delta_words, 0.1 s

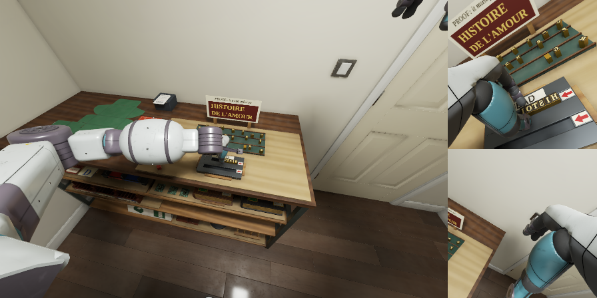R 395 43 406, 0 100 0, 20 0 98, 119, tips 21 -14 152, 30 130 154, 6 130 155. L -6 574 471, 1 100 0, -13 0 -99, 7, tips 21 -39 153, 24 -79 155, 9 -56 79. Base. Head 12 47. Camera 626, 0 74 68, 100 0 0

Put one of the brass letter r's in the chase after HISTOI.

R right 0 L up 1 open 2t500502500i499500500m500500507 B500500500
